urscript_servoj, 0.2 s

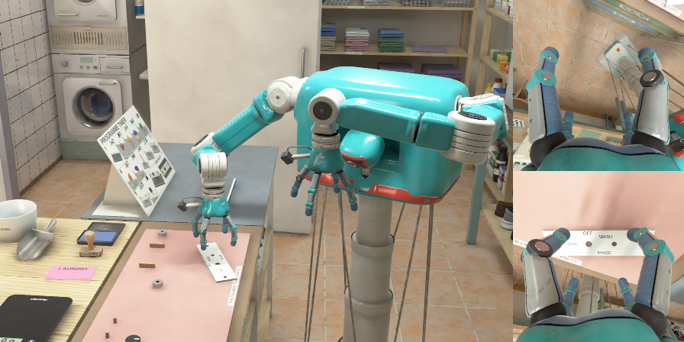R joints 5 51 -16 127 -128 105 37, 304 -352 88, 1 0 -100, -100 -7 -1, 102, tips 0 -57 123, 58 0 123, 0 58 123, -58 0 124. L joints 93 29 -66 92 -83 97 -8, 419 24 329, 0 0 -100, 0 -100 0, 126, tips 0 73 123, 73 0 123, 0 -73 123, -73 0 123. Torso joints 585. Base. Camera 1643 570 902, -81 -47 -35, -51 86 0
servoj([0.0822, 0.8878, -0.2854, 2.2195, -2.2333, 1.8287, 0.6405]) # right
rq_move(49) # right
set_thumb([0.000, -0.057, 0.123]) # right
set_index([0.058, 0.000, 0.123]) # right
set_middle([0.000, 0.058, 0.123]) # right
set_ring([-0.058, 0.000, 0.124]) # right
servoj([1.6304, 0.5038, -1.1525, 1.5972, -1.4519, 1.7013, -0.1362]) # left
rq_move(0) # left
set_thumb([0.000, 0.073, 0.123]) # left
set_index([0.073, 0.000, 0.123]) # left
set_middle([0.000, -0.073, 0.123]) # left
set_ring([-0.073, 0.000, 0.123]) # left
set_torso([0.585])
set_base([0.000, 0.000, 0.0000])

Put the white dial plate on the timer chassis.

servoj([0.0729, 0.9028, -0.3548, 2.1793, -2.2673, 1.7435, 0.6419]) # right
rq_move(48) # right
set_thumb([0.000, -0.058, 0.123]) # right
set_index([0.058, 0.000, 0.124]) # right
set_middle([0.000, 0.058, 0.124]) # right
set_ring([-0.058, 0.000, 0.123]) # right
servoj([1.6311, 0.5034, -1.1524, 1.5964, -1.4515, 1.7017, -0.1364]) # left
set_base([0.000, 0.000, -0.0002])
